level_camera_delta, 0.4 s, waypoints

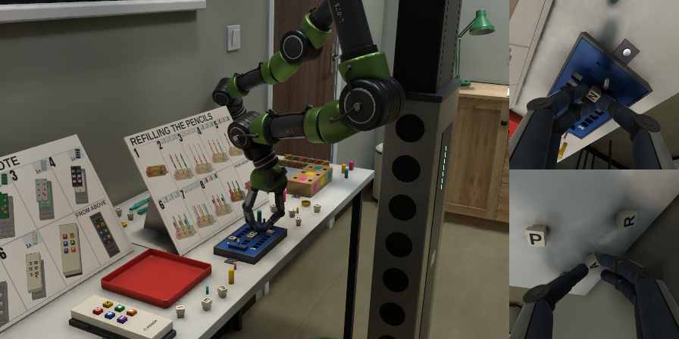R -77 576 1981, -22 94 27, -97 -18 -18, 15, tips 0 -16 145, 12 16 147, -12 15 146. L 19 564 1277, -17 97 -19, 98 18 4, 5, tips 0 12 146, 12 -15 147, -12 -5 145. Base. Camera 604, 0 31 95, 100 -1 0

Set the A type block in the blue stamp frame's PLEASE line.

R501500500500499499497t500500500i500498500m500494500 L500500500500500500509t500505500i500494500m500495500 B500500500
